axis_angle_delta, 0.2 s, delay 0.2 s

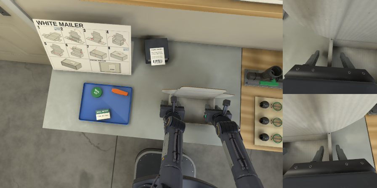R 548 -130 47, 48 0 -88, 1 -100 1, 40. L 552 78 36, 53 0 -85, 0 -100 0, 71. Base. Camera 427 214 1078, 15 1 -99, 9 -100 0

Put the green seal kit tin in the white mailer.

right position: -1.4 -2.6 6.5; rotation: 0.03 1.00 0.07 8.6
left position: -1.3 1.3 6.4; rotation: -0.03 1.00 0.04 5.4
base: 0.0 0.0 0.0
